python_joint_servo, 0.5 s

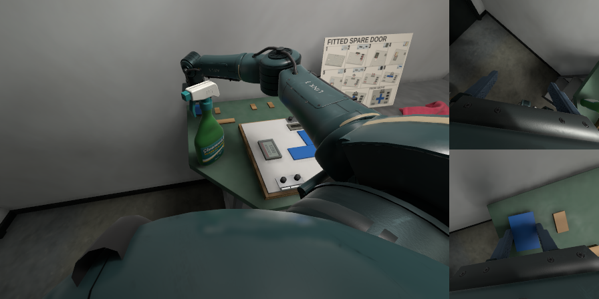R joints 91 24 -103 50 -93 71 -127, 666 -253 19, 23 -11 -97, -42 -91 1, 49. L joints 140 68 -99 120 -80 99 -122, 397 302 309, 46 7 -88, 14 -99 -1, 105. Torso joints 306. Base. Head -31 49. Camera 96 -40 418, 56 -34 -76, -52 -86 0
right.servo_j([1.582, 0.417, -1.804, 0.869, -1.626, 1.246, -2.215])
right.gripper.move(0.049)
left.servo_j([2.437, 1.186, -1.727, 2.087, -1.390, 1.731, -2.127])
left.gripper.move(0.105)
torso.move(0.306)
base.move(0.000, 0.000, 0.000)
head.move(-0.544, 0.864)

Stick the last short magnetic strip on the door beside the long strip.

right.servo_j([1.694, 0.569, -1.853, 1.166, -1.650, 1.366, -1.765])
right.gripper.move(0.036)
left.servo_j([2.435, 1.189, -1.729, 2.092, -1.393, 1.728, -2.126])
torso.move(0.307)
